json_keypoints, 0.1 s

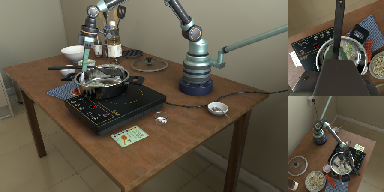R 505 -210 196, 25 -10 -96, -44 -90 -2, 22. Camera 948 721 556, -57 -69 -45, -76 65 -3
{"arm": {"points": [475.0, -197.6, 311.5, 514.3, -191.5, 196.4, 496.1, -228.8, 195.7]}}

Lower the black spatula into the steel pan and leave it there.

{"arm": {"points": [455.3, -228.1, 283.0, 497.4, -237.9, 170.6, 486.9, -255.4, 170.1]}}
